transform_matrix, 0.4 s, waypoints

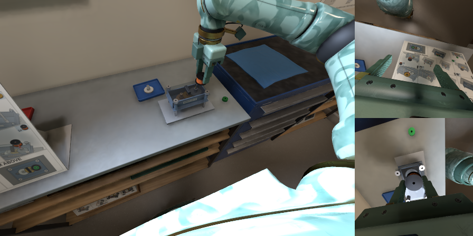R 503 -248 980, 1 0 -100, -100 -1 -1, 43. L 403 338 1105, 0 -1 -100, 1 100 -1, 110. Base. Head -21 55. Camera 169 -24 1280, 53 -21 -82, -36 -93 0
right matrix: 0.005 -1.000 0.008 0.503 -1.000 -0.005 0.003 -0.248 -0.003 -0.008 -1.000 0.980; gripper: 0.043
left matrix: -1.000 0.009 -0.001 0.403 0.009 1.000 -0.010 0.338 0.001 -0.010 -1.000 1.105; gripper: 0.110
base: 0.000 0.000 0.000
head: -0.367 0.963

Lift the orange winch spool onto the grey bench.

right matrix: 0.013 -1.000 0.001 0.431 -1.000 -0.013 0.000 -0.328 0.000 -0.001 -1.000 0.936; gripper: 0.037
left matrix: -1.000 0.009 0.000 0.402 0.009 1.000 -0.008 0.337 -0.001 -0.008 -1.000 1.106
